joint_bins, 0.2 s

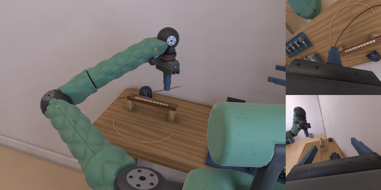R joints 71 43 -50 101 -61 39 -41, 843 -73 311, 27 96 -7, 96 -26 12, 110. L joints 84 59 -56 111 -75 114 14, 667 341 227, -7 -11 -99, 66 74 -13, 0. Torso joints 467. Camera -387 105 780, 83 27 -49, 34 -94 7

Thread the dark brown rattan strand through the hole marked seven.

127 128 129 128 128 128 128 255 145 131 111 114 146 118 143 0 129
